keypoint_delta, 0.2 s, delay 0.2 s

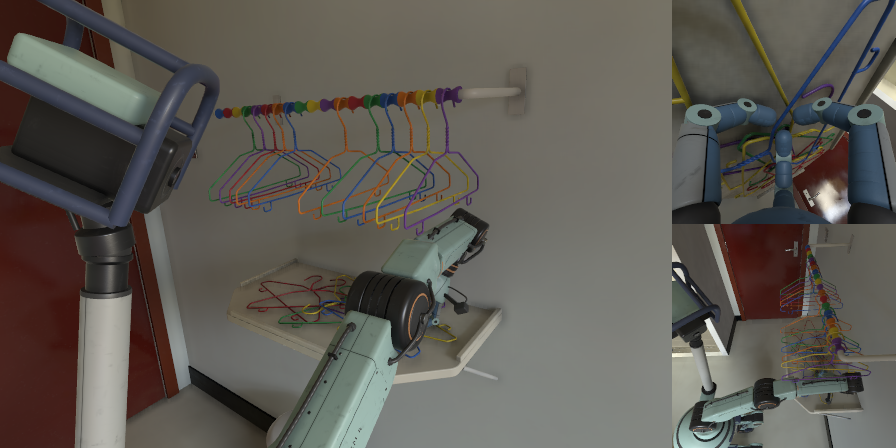R 118 473 819, -55 83 -4, -83 -55 -12, 20, tips 0 -17 132, 16 9 133, -17 9 132. Base. Camera 490, -2 27 96, 100 7 0

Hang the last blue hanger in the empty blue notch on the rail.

R500505501484490498509506502t500507501i492496500m507497500 B500500500
